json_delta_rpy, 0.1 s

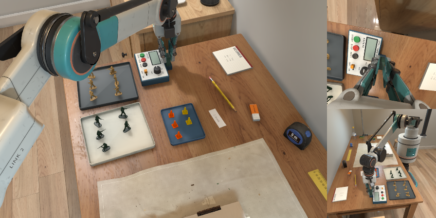R 705 -549 815, 0 0 -100, -6 -100 0, 16. Camera -113 -318 1565, 61 -15 -78, -29 -96 -4

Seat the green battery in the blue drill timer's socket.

{"arm": {"position": {"x": -0.1, "y": 0.1, "z": -3.0}, "grip": 0.00}}
